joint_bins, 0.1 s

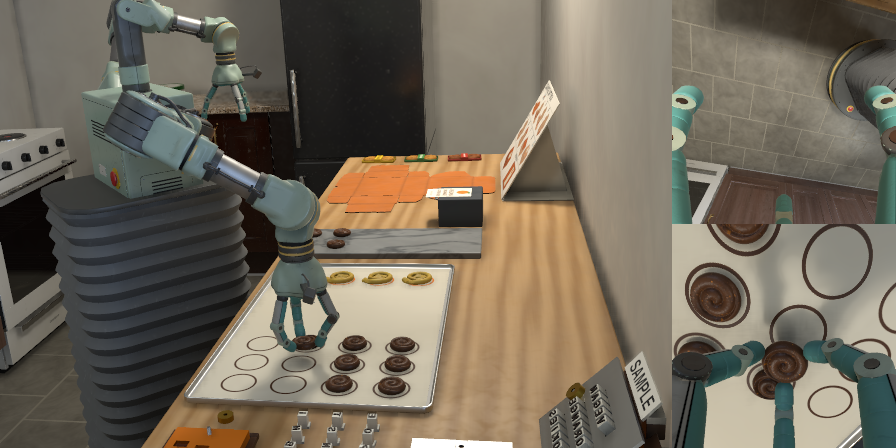R joints 61 130 -98 105 -96 66 0, 44 -657 43, 0 1 -100, -67 74 1, 40, tips 0 -28 147, 24 14 146, -24 14 147. L joints -24 134 12 95 -75 85 -102, 440 440 247, 0 0 -100, 0 -100 0, 142, tips 0 82 147, 71 -41 147, -71 -41 147. Torso joints 367. Base. Camera -541 -1781 651, 49 82 -31, 85 -53 -7

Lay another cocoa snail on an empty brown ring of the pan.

128 128 126 126 129 127 126 46 128 128 128 128 128 128 128 128 128 128 128 128 128 128 128 128 255 128 128 128 128 128 128 128 128 128 128 128 128 128
